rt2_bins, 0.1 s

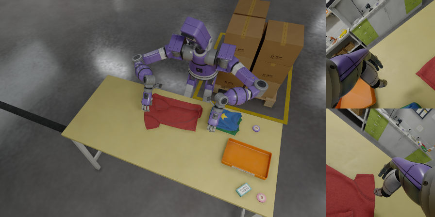R 519 -240 173, -9 -1 -100, 100 4 -9, 40, tips 15 19 124, 21 74 125, 4 74 125, -13 75 122. L 518 229 173, -9 0 -100, -100 4 9, 39, tips 14 -20 125, 22 -74 126, 4 -74 126, -13 -74 121. Base. Camera 1332 282 1432, -53 -27 -80, -38 92 -5

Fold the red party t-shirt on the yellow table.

0 130 128 127 127 127 136 153 128 128 128 128 128 128 128 127 128 128 128 128 128 125 127 128 126 119 151 128 128 128 128 128 128 128 128 128 128 128 128 128 128 128
